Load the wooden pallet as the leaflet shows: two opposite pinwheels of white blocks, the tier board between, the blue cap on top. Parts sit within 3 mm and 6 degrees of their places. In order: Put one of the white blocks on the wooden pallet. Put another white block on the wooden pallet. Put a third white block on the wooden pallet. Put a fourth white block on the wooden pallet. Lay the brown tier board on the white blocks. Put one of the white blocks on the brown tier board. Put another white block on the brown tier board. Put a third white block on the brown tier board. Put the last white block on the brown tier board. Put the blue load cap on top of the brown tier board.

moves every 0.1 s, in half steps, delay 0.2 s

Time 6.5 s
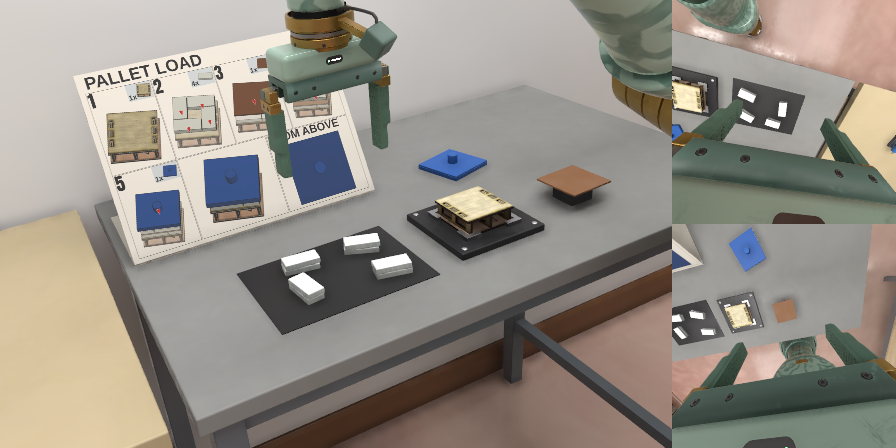C529 R580549513499600500588500547110e652506518 L493576429499600500412499452110e528501369

hold
L501500497500502500500
L502508495501508497500
L502520487502516495500e486532478
R502498499 L504532482504528491500e476554465
R501498497 L510544485507542487500e469574460
L515556494507556487500e461592466
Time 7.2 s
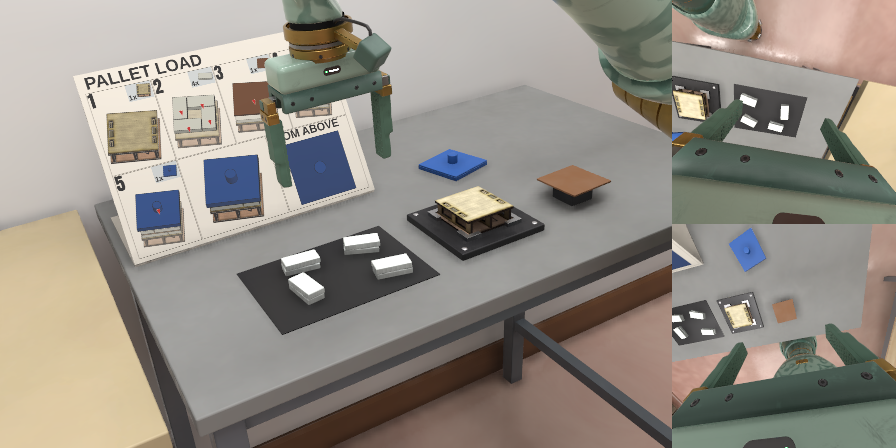C529 R580550513499600500588500547110e651506518 L493580427502600501408503461110e526504366

L521566509508568489500e455604479
L527568529510578493500e451612497
L530562547510588497500e448610521
L532552562510594501500e447606545
L529540575510594506500e451590561
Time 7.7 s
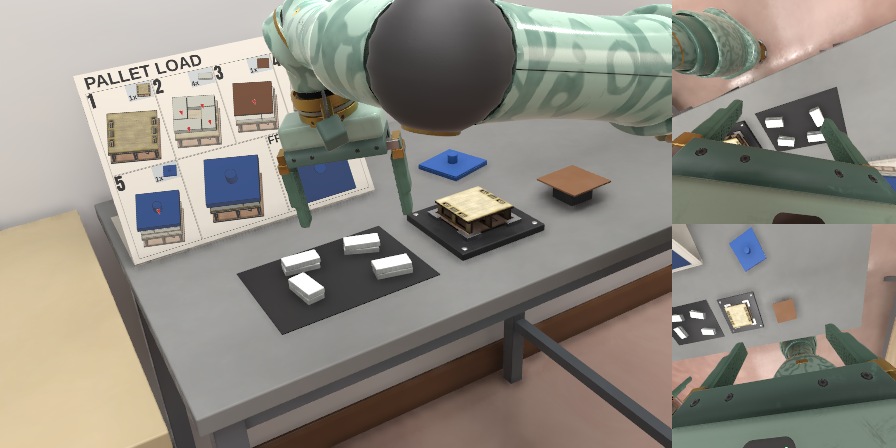C529 R580549513499600500588500547110e652506518 L498597430514599503404513524110e515530360

L527524579508590511500
L525512575506582515500e464554576
L518500567505570518500e473530572
L514494554504554516500
L510494535503534510500
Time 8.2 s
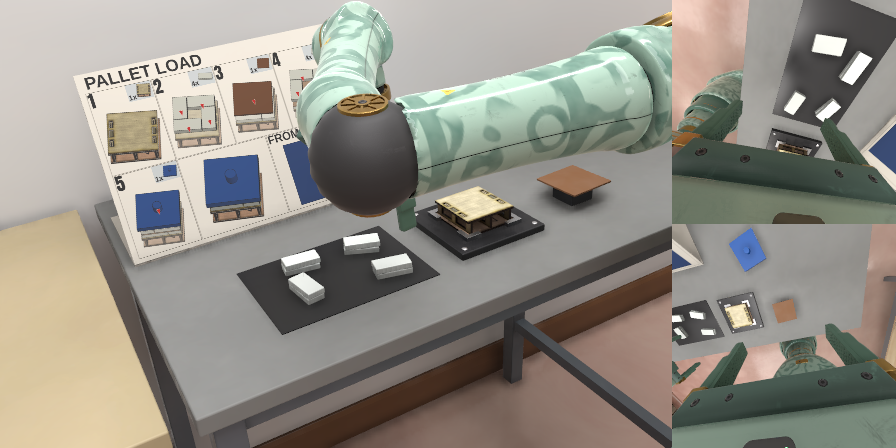C529 R580549513499600500588500547110e652506518 L506605451507600499455504589110e502553377

L505496518501516506500
hold
hold
hold
hold
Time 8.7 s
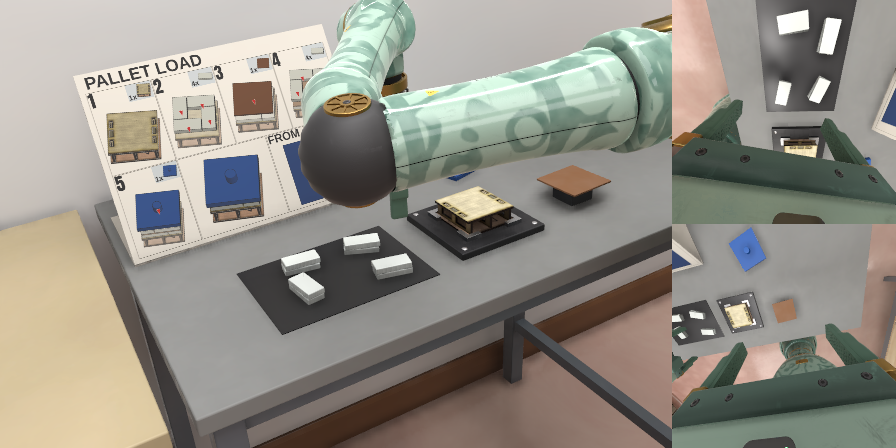C529 R580549513500600500588500547110e651506518 L507604457500600500477500597110e500556386

R508498502 L502500499500500500495
R517498507 L502502499500500500469
R540500515 L502510499
R561500524 L502522499500500500465
R576498531 L502540499
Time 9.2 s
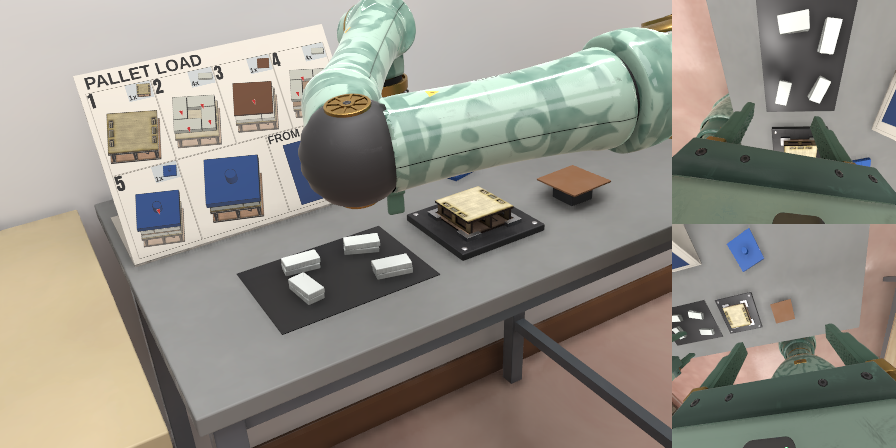C529 R583549514499600500588500547110e653505519 L507605457500600500477500597079e500556386

R583498535 L500558500
R584498534 L502564499
R583498532 L502558499502500499500
R583498532 L502538499
R584498534 L500518500500498500500
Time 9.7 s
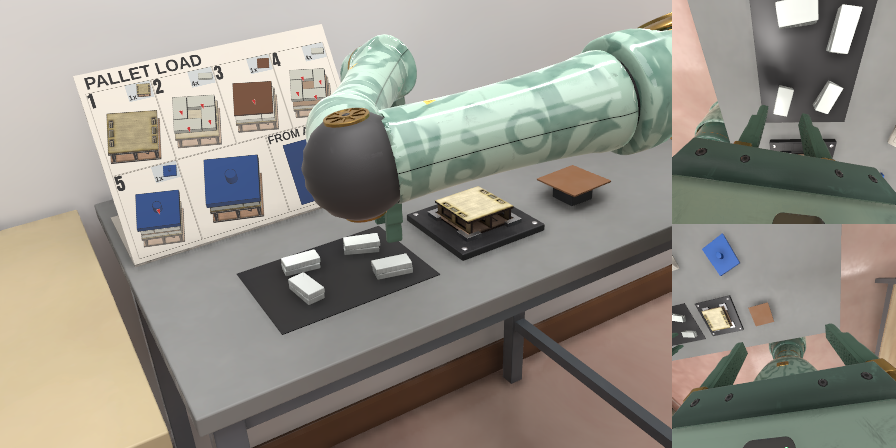C529 R604549523499600501588501547110e674506526 L507619457500600500477500597044e500559386

R579498532 L500506500
R567498527 L502500499500500500500
R546498518
R525498509 L499500498
hold
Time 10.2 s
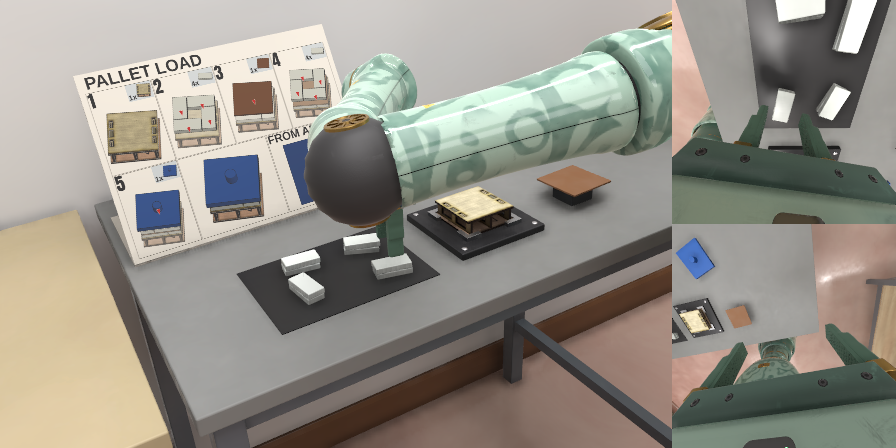C529 R625549532499600500588501547110e695508527 L508623457500600500476500597044e500560386

hold
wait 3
R502498499 L502498499
hold
hold
L502508499
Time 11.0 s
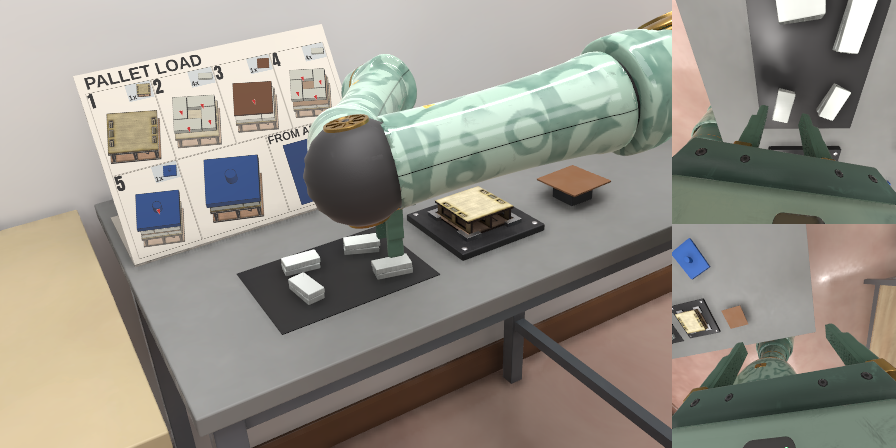C529 R627549532499600501588500547110e697508526 L508623457500600500476500597044e500560386

L503520496
L503530496
L502534499
L500524500
L500510500500500500475
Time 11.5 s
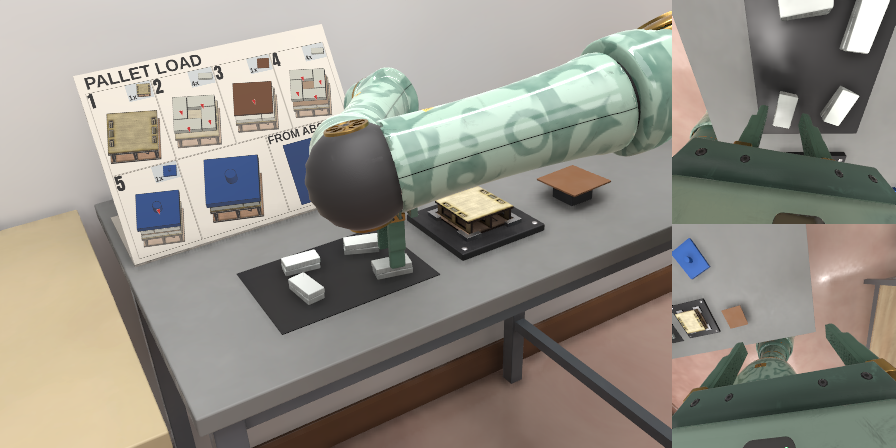C529 R627549532499600501588500547110e697508526 L508628457500600500476500597044e500561386

hold
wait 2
L502498499
L502490499500500500492
L502476499
L506456503500506500500
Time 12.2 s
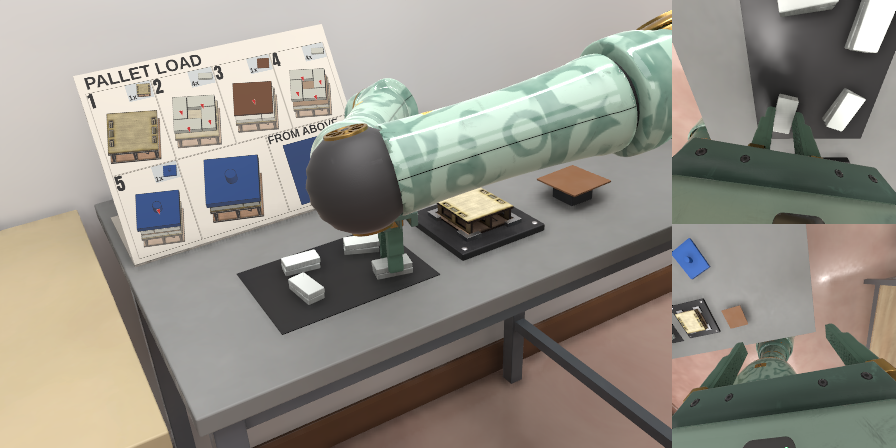C529 R627549532499600500588500547110e697508526 L508630457500600500476500597025e500563386

L515444510500514500500
L533452523500532500500
L554468537500550500500e491504546
L566486546500562500500e492514566
L573494551500568500500
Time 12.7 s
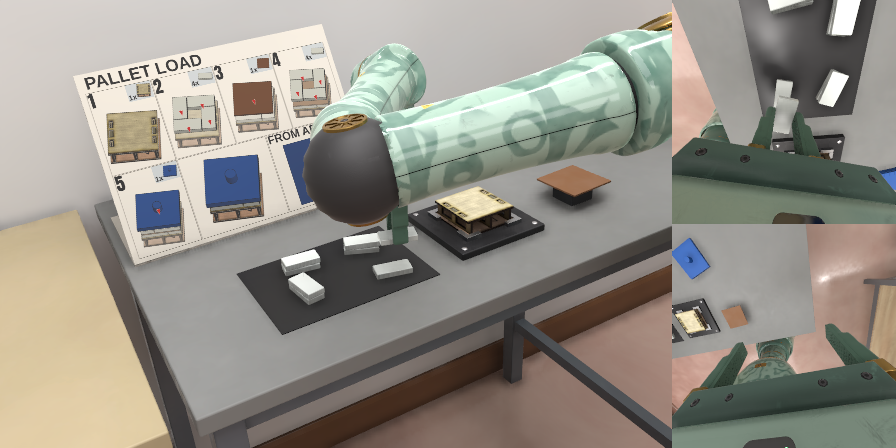C529 R627549532499600501588500547110e697508526 L512619460500600500489500599025e500561389

L576500552500568500500
L574500553500570500500
L574500553502570499500
L575502550502568499500
L568502545500562500500
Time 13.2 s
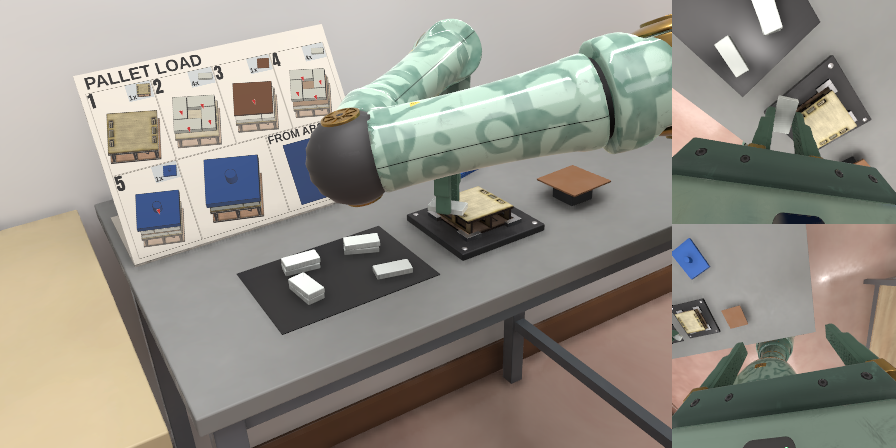C529 R627549532500600501588500547110e697508526 L532617474500600499551501586025e499567410

L555502538500552500500
L537502526502534499500
L520500512502516499500
L508500502502506499500
hold
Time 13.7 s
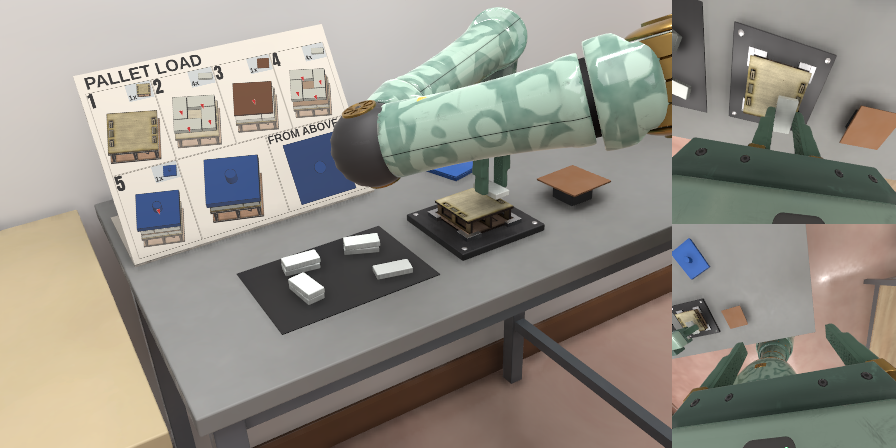C529 R627549532499600501588500547110e697508526 L548618485500600499588500548025e504573429

hold
L500498500
hold
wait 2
L498506501
L499514503501500502500
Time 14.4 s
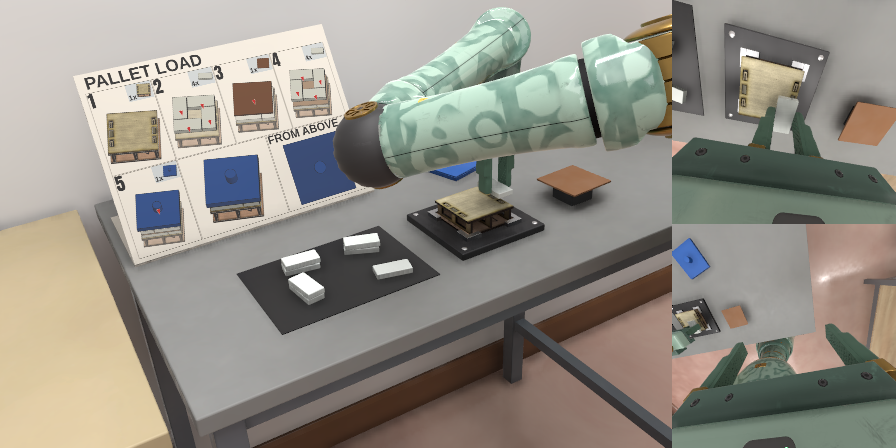C529 R627549532499600500588500547110e697508526 L549618486501600500589500546025e505573430

L501518502
L500518500
L500512500
L500506500
hold
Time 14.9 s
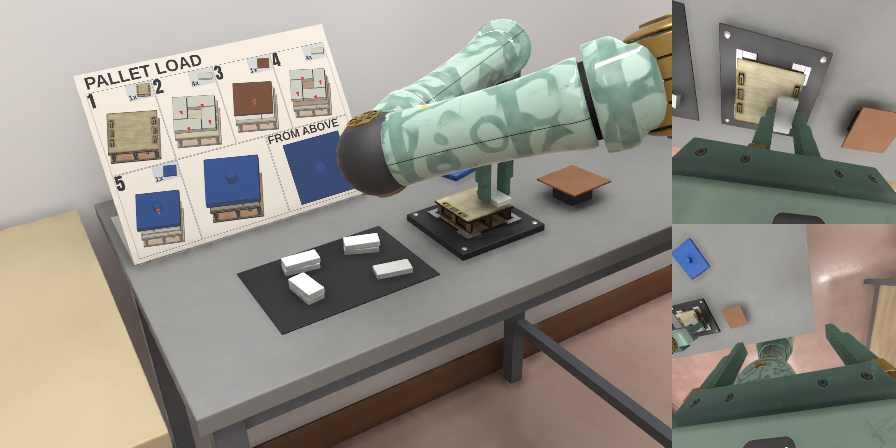C529 R627549532499600500588500547110e697508526 L549623486500600500589500546025e505576429

hold
hold
L500500500500500500510
L500500500500500500508
hold
L501498497
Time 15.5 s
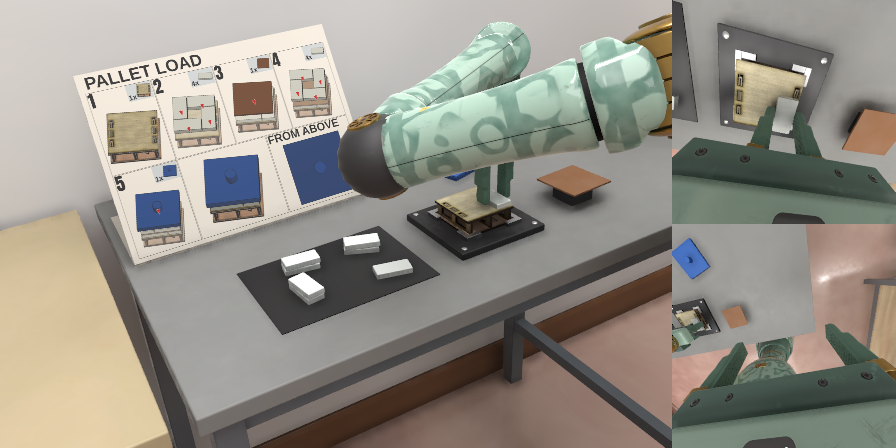C529 R627549532499600500588500547110e697508526 L549623487500600500589500546034e506576429

L501492497
L500484500
L499476498498498501500
L494466494500494500500
L480470484500480500511
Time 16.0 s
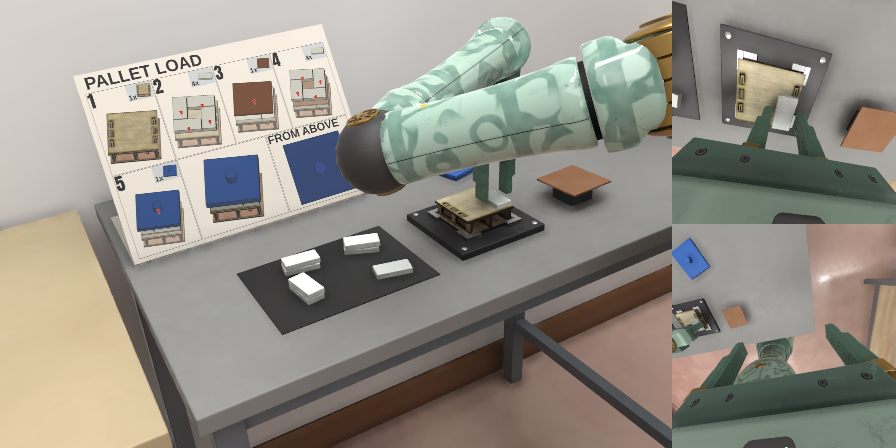C529 R627549532499600500588500547110e697508526 L549621486500600500589500546033e505575429

L460484469500462500500
L442496456500446500500
L431500449499436498500
L425500445499430498500
L425502445500428500500
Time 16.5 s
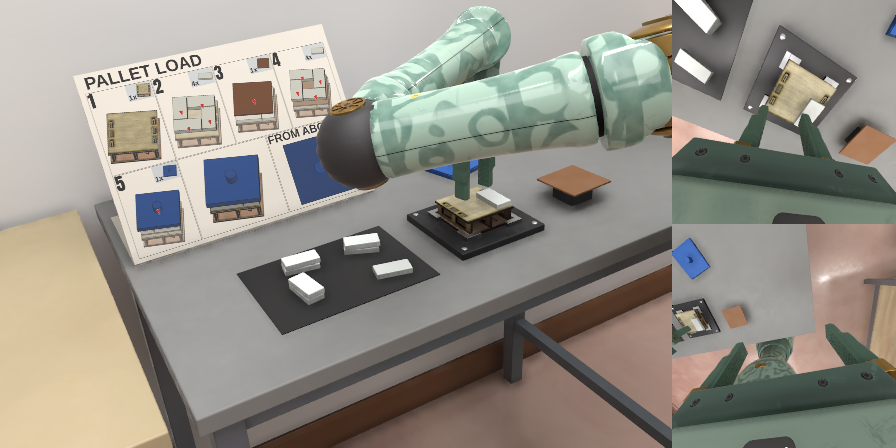C529 R627549532499600500588500547110e697508526 L538616479500600500568500573044e501568420

L426510444498428501500
L426522444498430501500
L428528448500434500500
L436532453500440500500
L451526465500454500500
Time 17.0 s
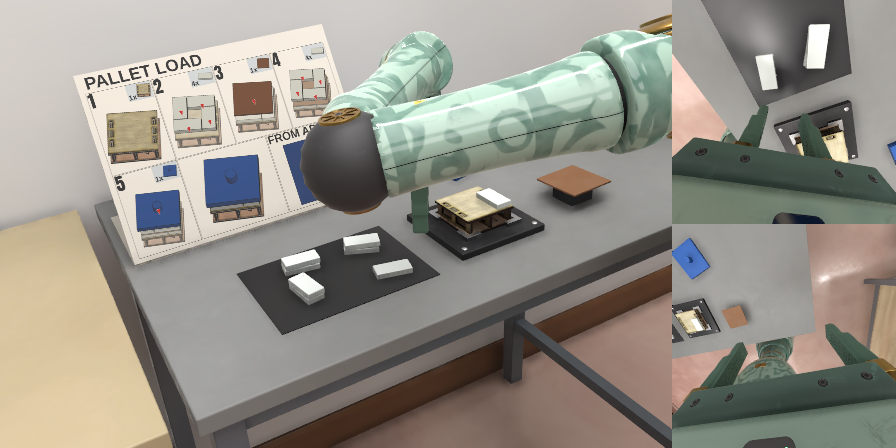C529 R627549532499600500588500547110e698508526 L517620463500600500506500600044e499562396

L473516480500474500500
L488506491498490501500
L498502496498496501500
hold
hold
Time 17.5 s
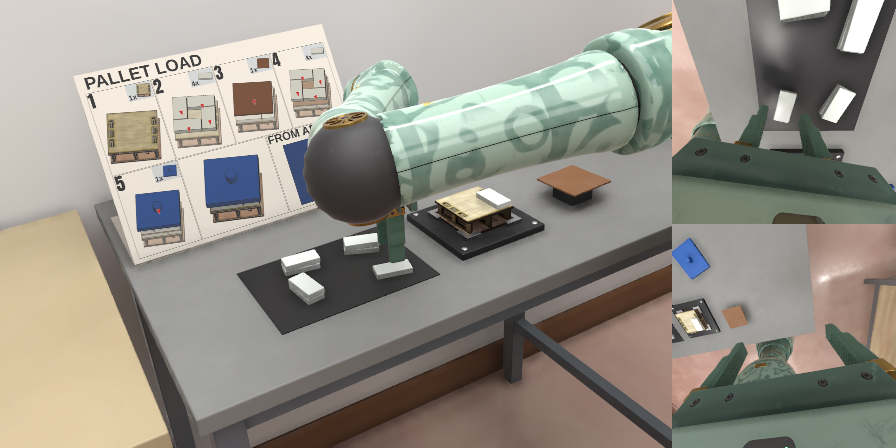C529 R627549532499600500588500547110e697508526 L508625457500600499476501597044e500560386

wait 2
L500510500500502500500
L500522500500504500500
L502530499
L502532499
L502524499
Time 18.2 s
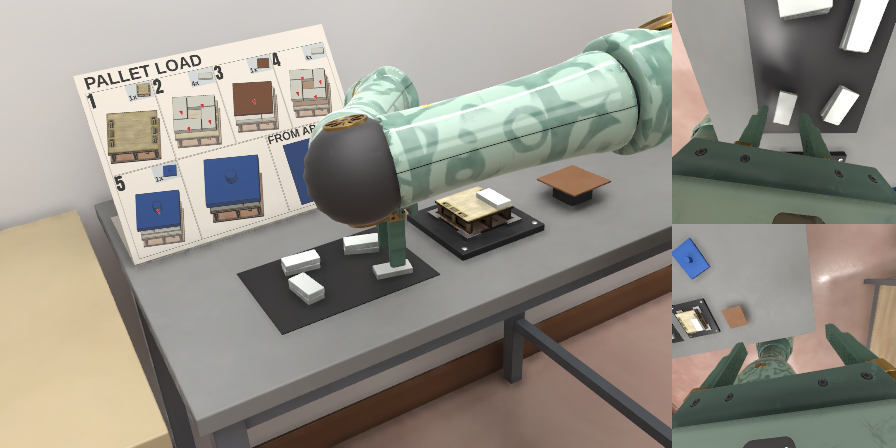C529 R627549532499600501588500547110e697508526 L508627457500600499477501597044e500561387

L500512500503500501476
hold
L500500500500500500500
hold
L502496499
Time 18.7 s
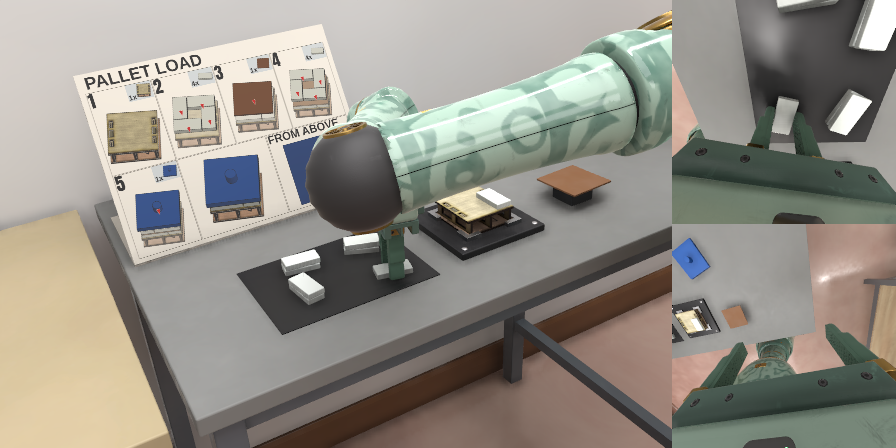C529 R627549532499600501588500547110e697508526 L508633457500600500477500597025e500562387

L502486499500500500492
L503474501
L509454504500498500500
L521438514500496500500
L547444531500490500500
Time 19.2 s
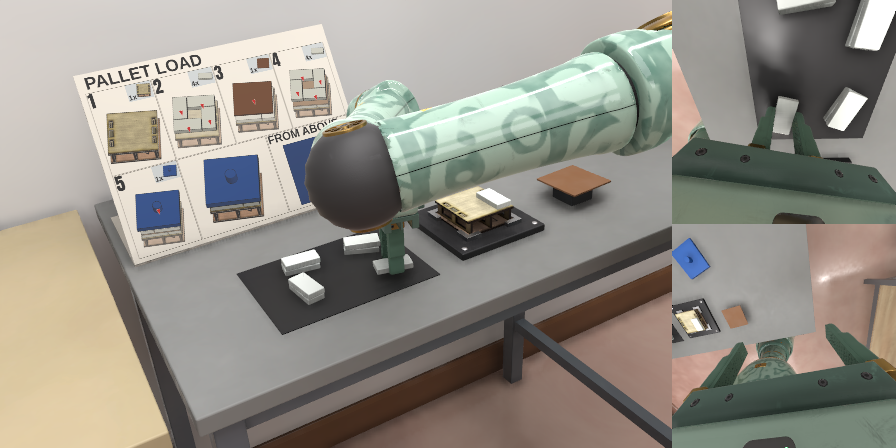C529 R627549532499600501588500547110e697508526 L508630457500600500477500597025e500562387

L573458547500484500500
L589478559498482501500
L593494563500480500500
L589502559500480500500
L577504549500482500500
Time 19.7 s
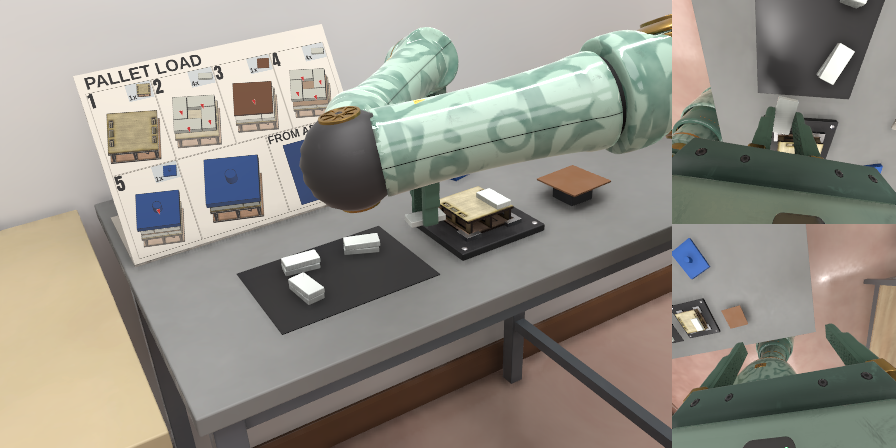C529 R627549532500600501588500547110e697508526 L523618467499600500466500594025e498563400

L551502531501488497500
L526500515
L512500505502498499500
L503500501
hold
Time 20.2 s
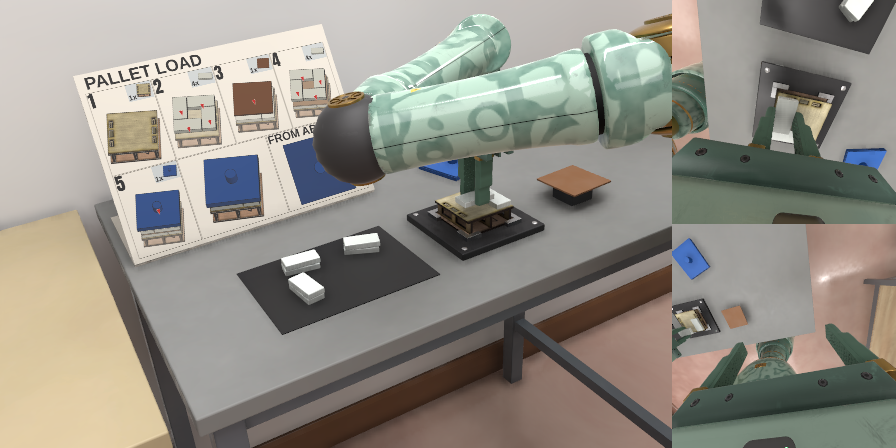C529 R627549532499600501588500547110e697508526 L541618479500600499454501589025e500566419

hold
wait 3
L502506499
L502514499
L502518499
L500518500
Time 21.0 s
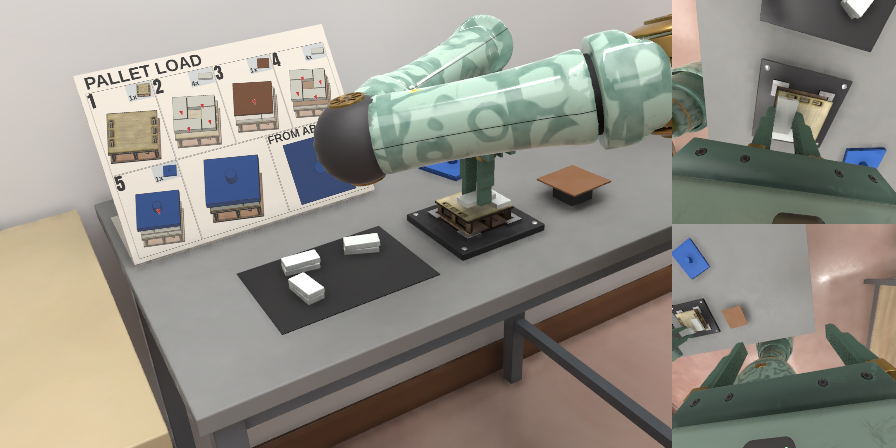C529 R627549532499600500588500547110e697508526 L541619479500600500454500589025e500567419

L502514499
L502508499
hold
L500500500
hold
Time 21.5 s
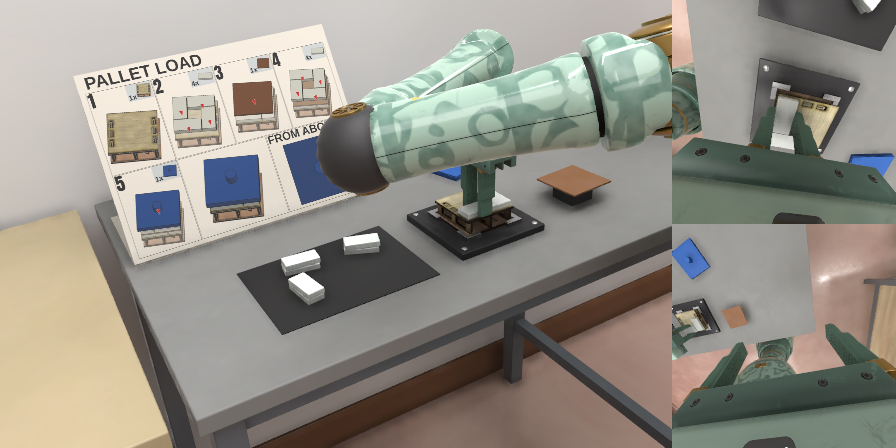C529 R627549532499600500588500547110e697508526 L541623479500600500454500589025e501569419

hold
L499498498500500500510
L499498498500500500508
L502500499
hold
L502498499
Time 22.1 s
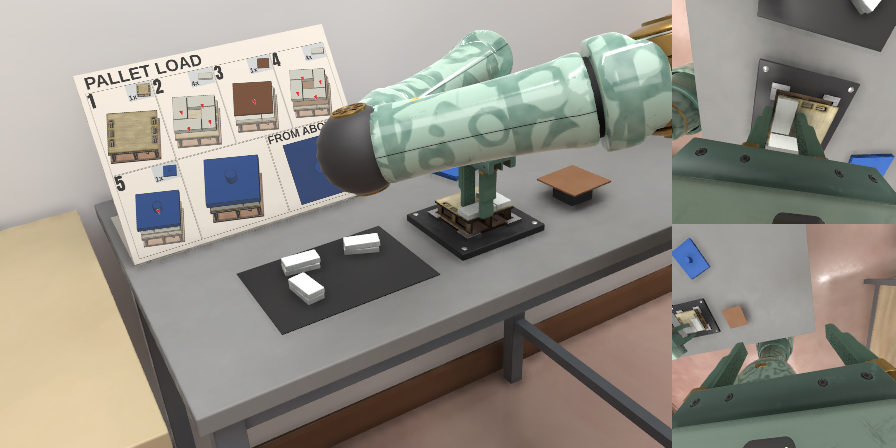C529 R627549532499600501588500547110e697508526 L541623479500600500454500589033e501569419

L500486500
L497476499
L487470498500504500500
L473468496500508500511
L440478494500514500500
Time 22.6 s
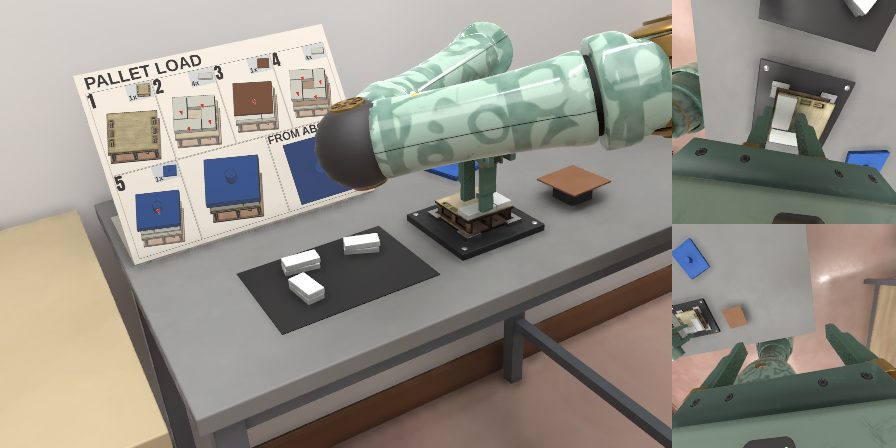C529 R627549532499600500588500547110e697508526 L541620479500600500454500589033e501568419

L406492490500522500500
L386502487500528500500
L379508486500528500500
L384518488500526500500
L397528490501524502500
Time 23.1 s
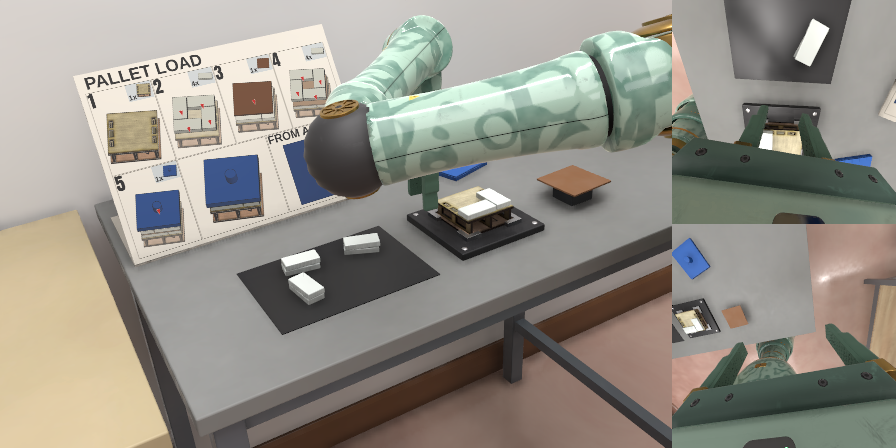C529 R627549532499600501588500547110e697508526 L518617476501600500472500596044e499565408

L430524493501518502500
L463516495499510503500
L486506499
L497502499
hold
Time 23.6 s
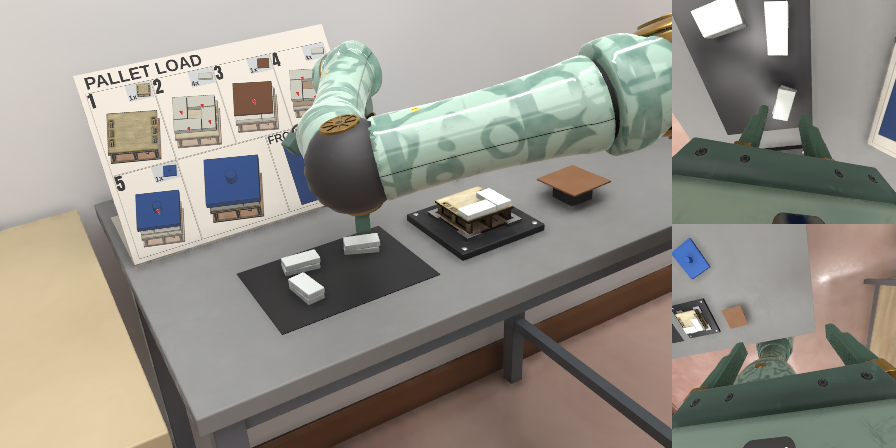C529 R627549532499600501588500547110e697508526 L498623474500600499489501599044e499566402

hold
hold
L501510497
L500522496500498500500
L501530497
L502532499
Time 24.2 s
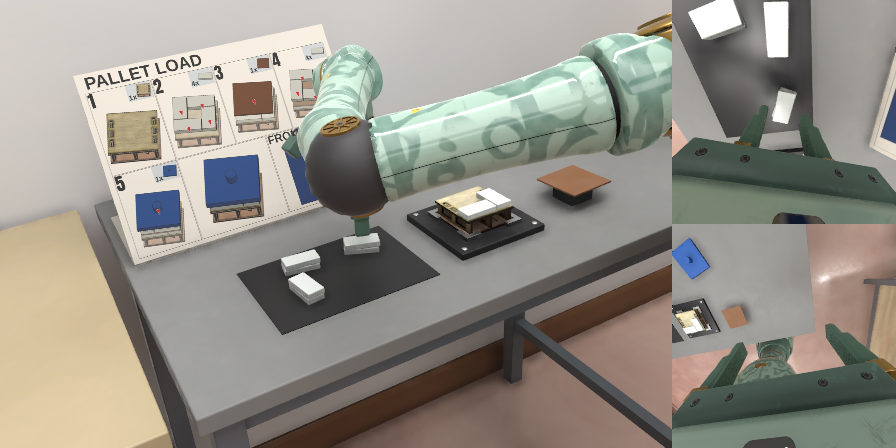C529 R627549532499600500588500547110e697508526 L497624474500600499488501599044e499567402

L500522500
L500510500502500499476
hold
hold
hold
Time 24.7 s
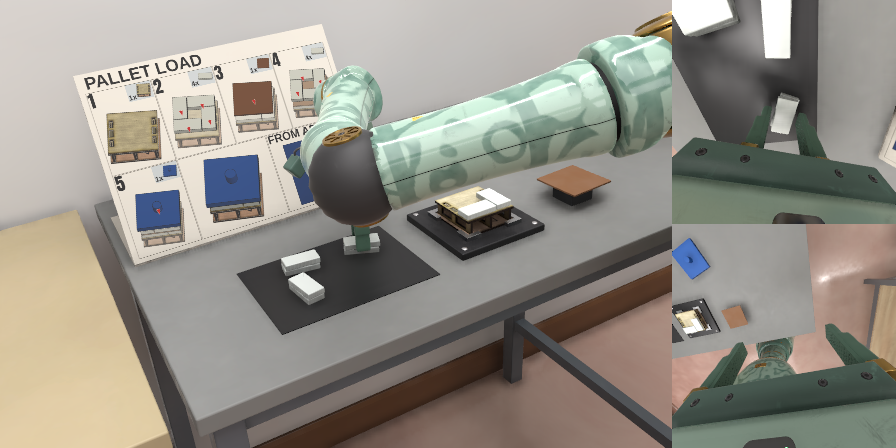C529 R627549532499600500588500547110e697508526 L497630474500600500488500599025e499569402

hold
L499488498500500500492
L502472499501502502500
L510452501501508502500
L521440505498520501500
L542452514497540499500
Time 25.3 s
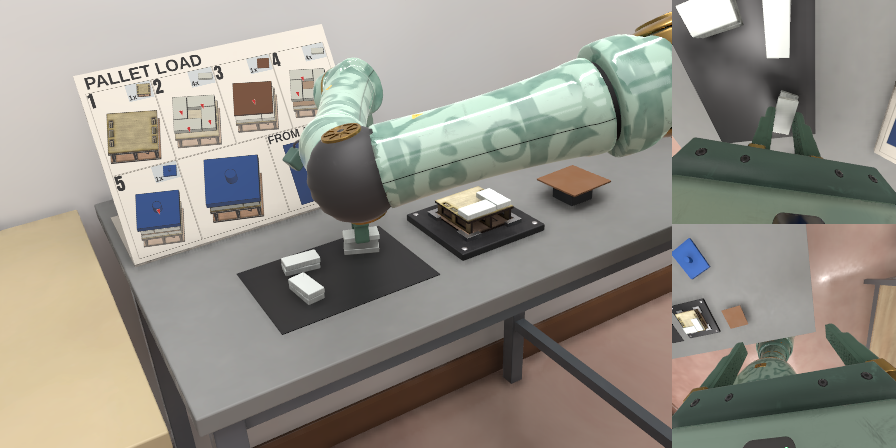C529 R627549532499600500588500547110e697508526 L498626474500600501489499599025e499568402

L562474521499558498500
L573490526500570500500
L578498526500574500500
L580500525500576500500
L578502526500574500500
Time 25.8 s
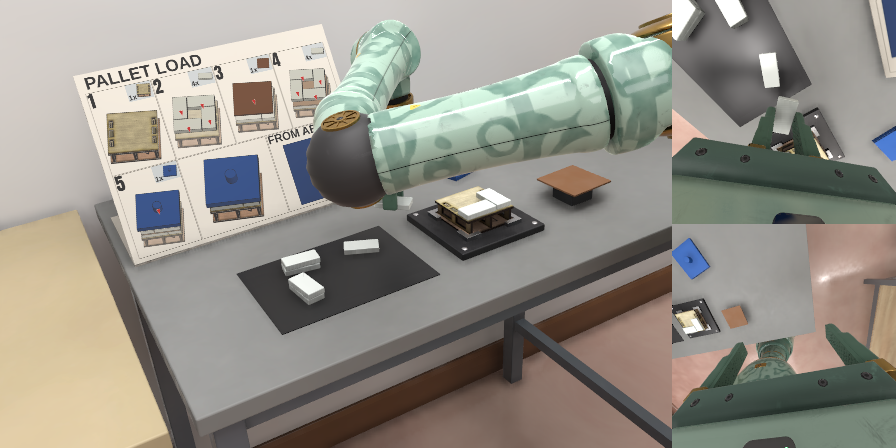C529 R627549532500600500588500547110e697508526 L513618479500600500538500592025e499567407

L572504524500568500500
L564504522500560500500
L543502513502540499500
L522500506501520497500
L508498502499508498500
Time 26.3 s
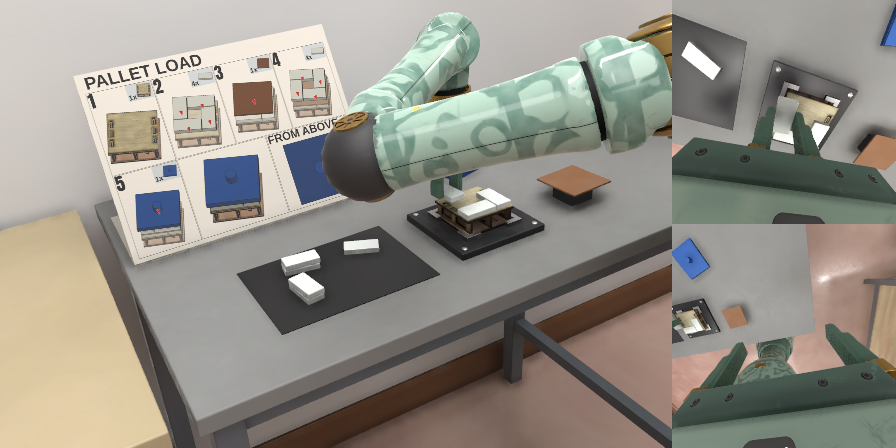C529 R627549532499600501588500547110e697508526 L532619486499600500586501551025e502572420

L503498501500502500500
hold
hold
hold
L499506498
L499514498
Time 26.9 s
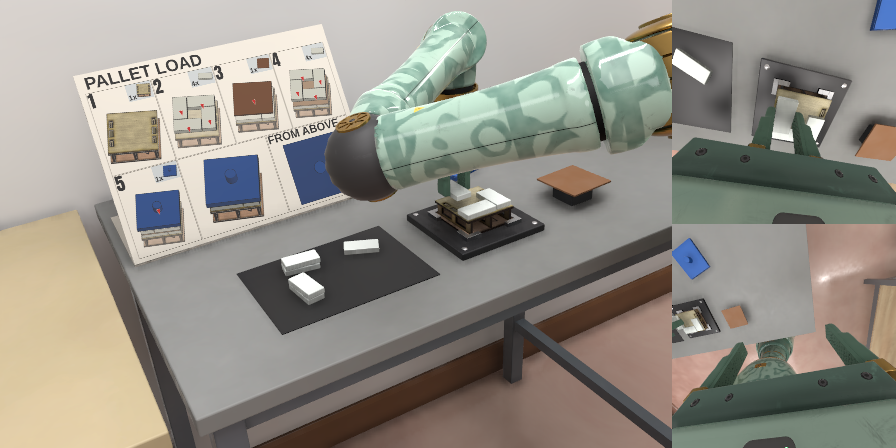C529 R627549532499600501588500547110e697508526 L534619486500600500589500546025e503573422

L500518500
L500518500
L500512500
L500506500
hold
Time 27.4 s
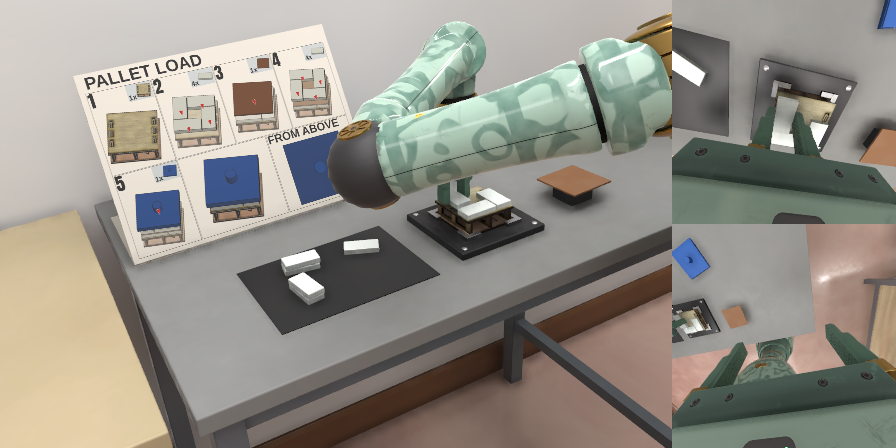C529 R627549532499600500588500547110e697508526 L534622486500600500589500546025e503575422

hold
hold
L500500500500500500510
L500500500500500500508
hold
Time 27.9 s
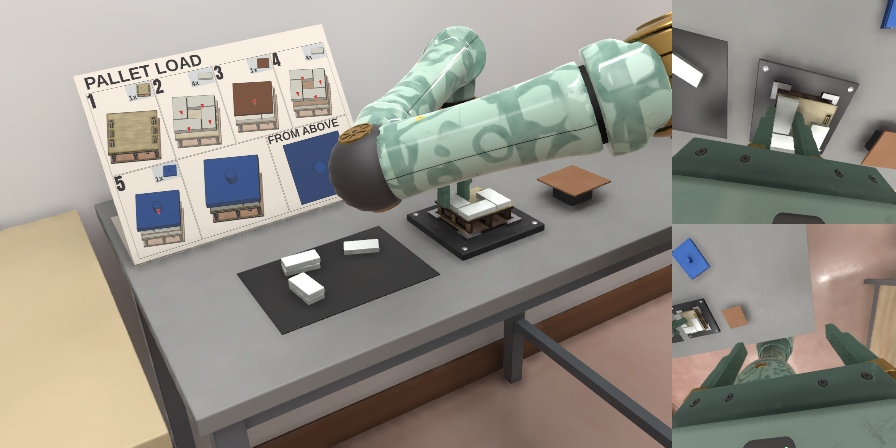C529 R627549532499600500588500547110e697508526 L534623486500600500589500546028e503576421

hold
L501492497
L501482497
L496472497500496500500
L489466497500490500500
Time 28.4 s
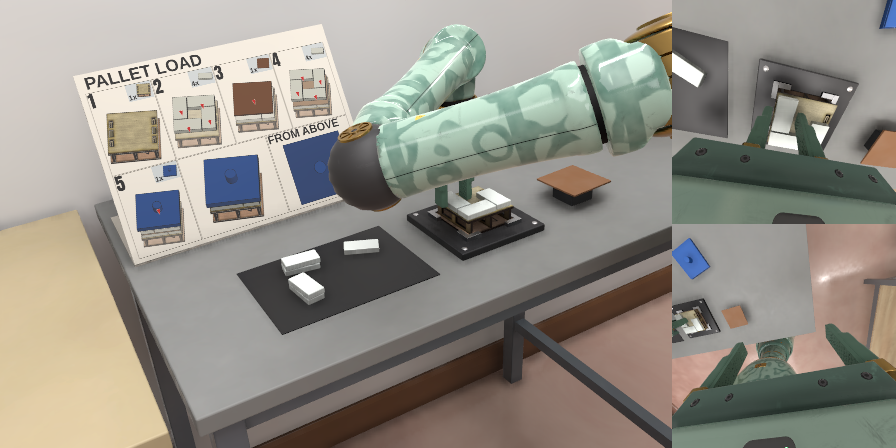C529 R627549532499600500588500547110e697508526 L534622486500600500589500546033e503576421

L472472490500474500511
L447486481500452500500
L428496476500436500500
L418500472500428500500
L414506472500424500500
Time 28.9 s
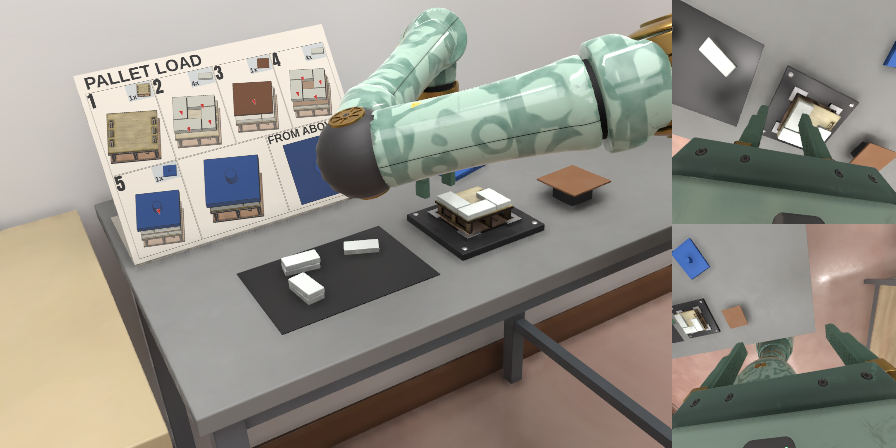C529 R627549532499600500588500547110e697508526 L525616483500600500572500569044e501570417

L413514470500424500500
L417524472500426500500
L422534474500432500500
L441534480498448501500
L466522489498470501500
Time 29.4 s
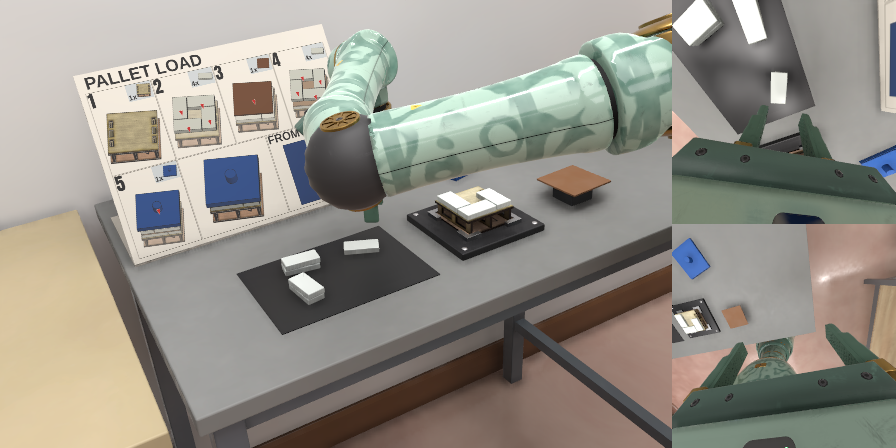C529 R627549532499600501588500547110e697508526 L501621476500600500509500600044e499566404

L485510494501486502500
hold
hold
hold
hold
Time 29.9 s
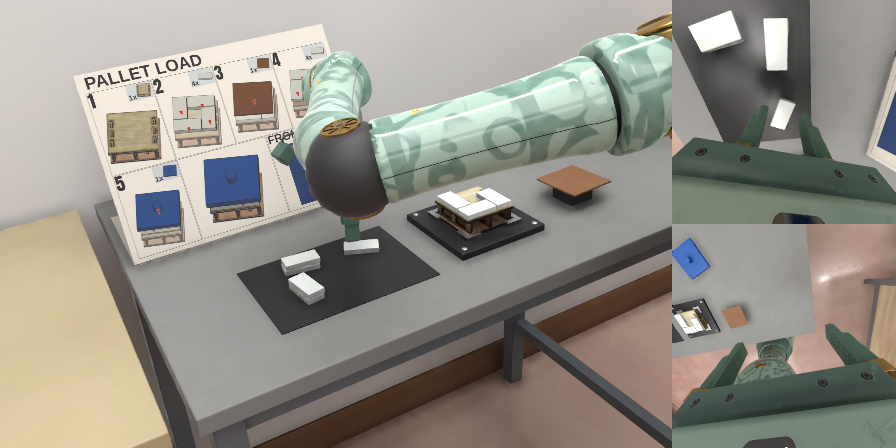C529 R627549532499600501588500547110e697508526 L494625473500600500487500599044e499567401

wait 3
L500510500500510500500
L501522502500518500500
L501530502500514500500
L500532500500508500500
L500524500
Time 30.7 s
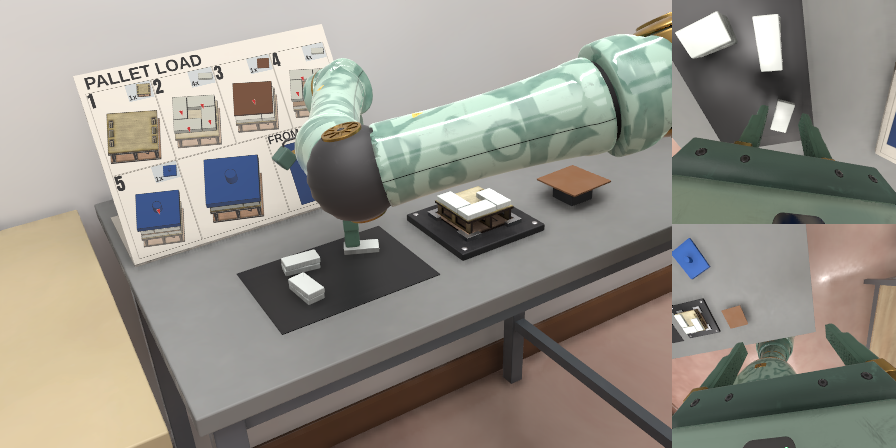C529 R627549532499600501588500547110e697508526 L494628474500600500496500600044e499568402

L500510500500500500476
L500502500500500500500
hold
hold
L501498497
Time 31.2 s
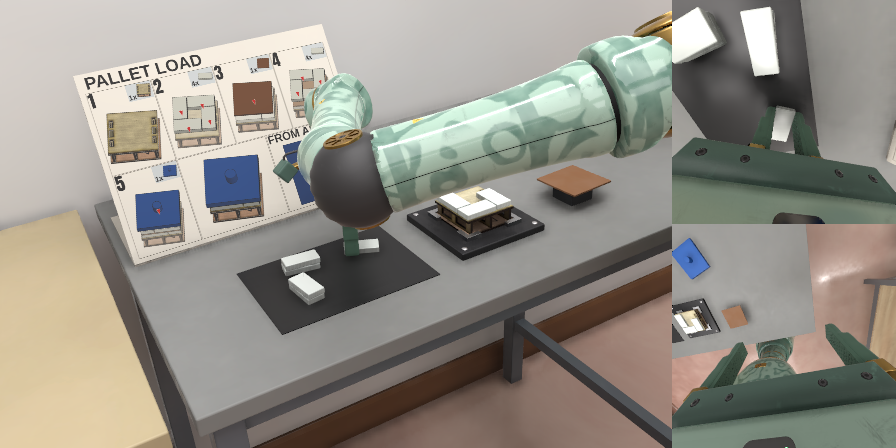C529 R627549532499600501588500547110e697508526 L494633474500600500498500600025e500570402

L501490497500500500492
L502478499
L509456504500498500500
L520440507500494500500
L544442517500486500500
L570454528500480500500
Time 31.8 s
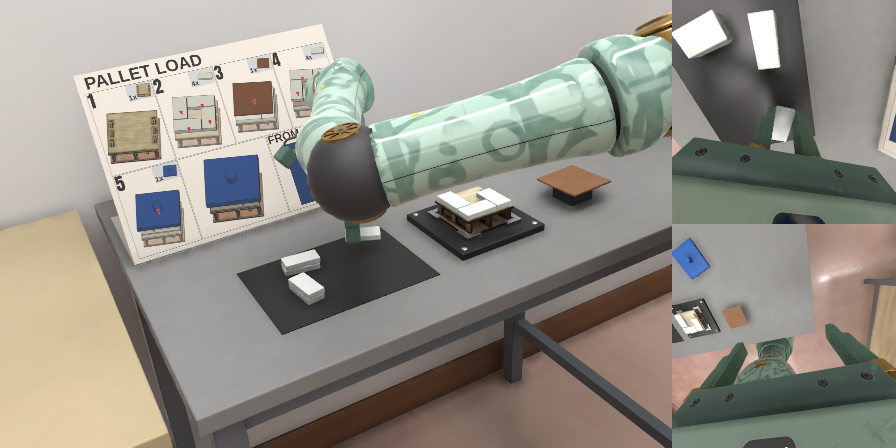C529 R627549532499600500588500547110e697508526 L495626474500600500497500600025e499568402

L589474538499474498500
L600490541499470498500
L604498544500470500500
L601500543500470500500
L591502537500472500500
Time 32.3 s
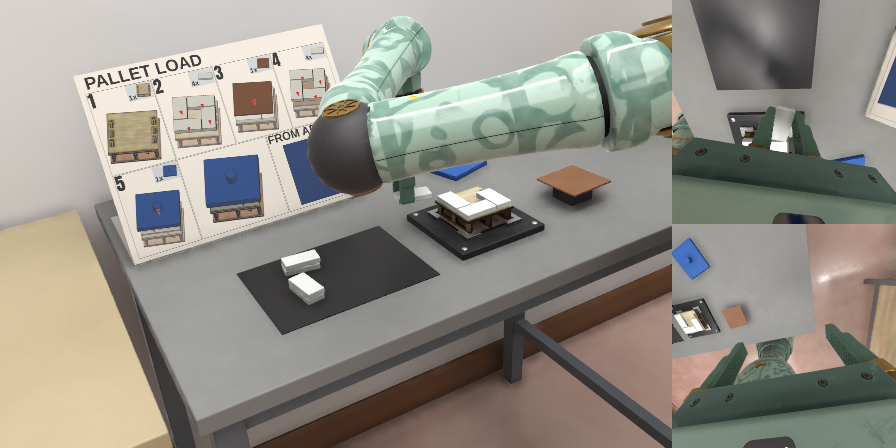C529 R627549532500600500588500547110e697508526 L517618484500600500474500597025e499566412

L578504530500476500500
L552502520501484497500
L526500511501492497500
hold
hold
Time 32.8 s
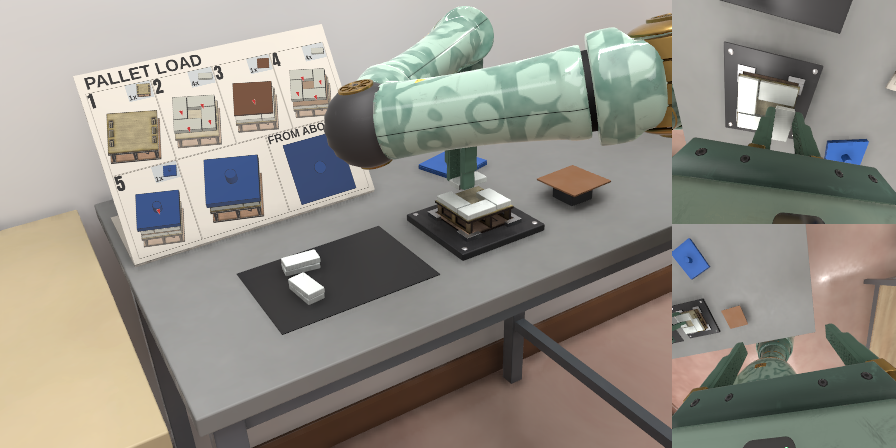C529 R627549532499600500588500547110e697508526 L537618492500600500454500589025e503567429

hold
L502506499
L502514499
L500518500
L499518498
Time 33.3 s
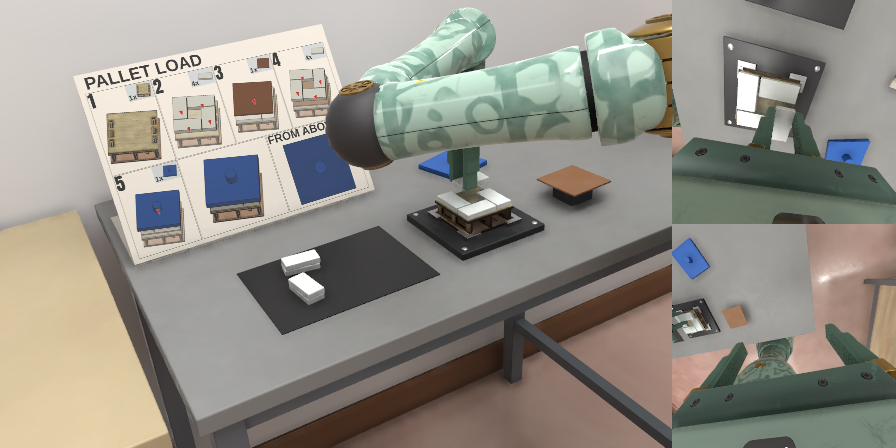C529 R627549532499600501588500547110e697508526 L538620493500600500454500589025e503567430

L498512496501498502500
L501506497
L501502497500500500500
hold
L500500500
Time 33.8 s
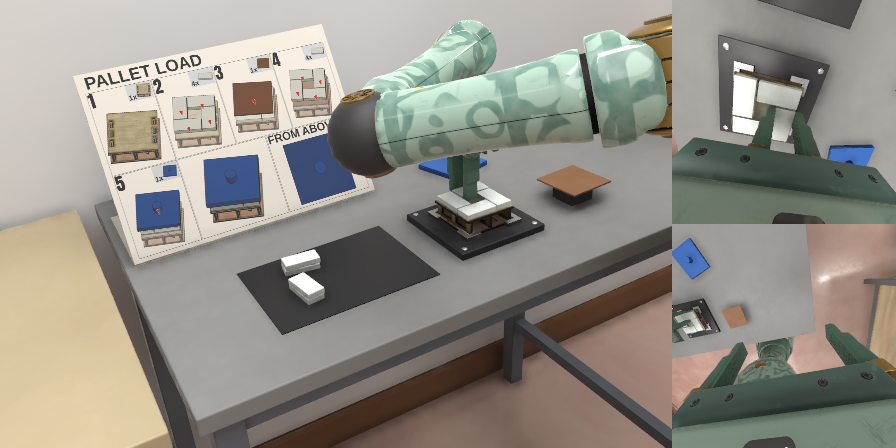C529 R627549532499600500588500547110e697508526 L538623492500600500453500588025e504569429

hold
L502498499500500500510
L502498499500500500508
hold
hold
hold
